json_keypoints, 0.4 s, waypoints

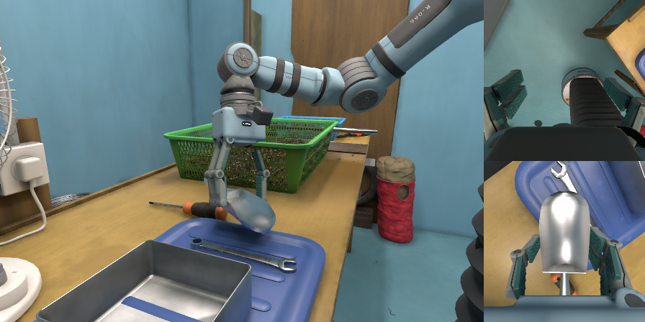R 400 -373 86, 9 29 -95, 98 16 14, 74. L 552 212 200, 0 0 -100, 0 -100 0, 120. Camera 571 84 269, -34 -91 -24, -93 36 -1
{"right": {"points": [389.6, -407.7, 200.4, 354.6, -380.8, 79.3, 446.1, -365.6, 92.5]}, "left": {"points": [552.2, 211.5, 319.6, 552.1, 141.7, 199.5, 552.2, 281.7, 199.8]}}

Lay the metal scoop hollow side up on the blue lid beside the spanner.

{"right": {"points": [402.7, -371.1, 194.5, 363.4, -358.4, 74.3, 432.1, -311.8, 86.1]}, "left": {"points": [552.1, 211.6, 319.6, 552.1, 141.7, 199.6, 552.2, 281.7, 199.7]}}
